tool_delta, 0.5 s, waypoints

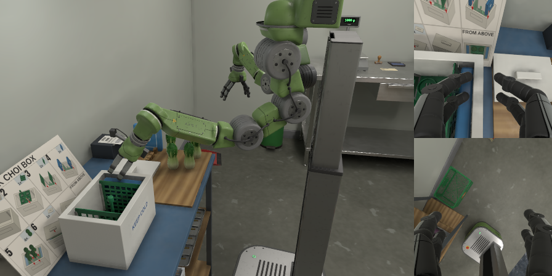R 153 572 1722, -7 99 13, 93 1 37, 126, tips 18 -74 147, 18 74 147, -18 74 147, -18 -74 147. L -305 577 957, -54 81 20, 20 -11 97, 33, tips 18 25 146, 18 -24 147, -18 -31 146, -18 31 146. Base. Camera 759, 0 44 90, 100 1 0

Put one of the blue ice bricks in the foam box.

R500499500i500500500 L489499505499499499499t500500500i500501500m500495502r500500500 B500500500
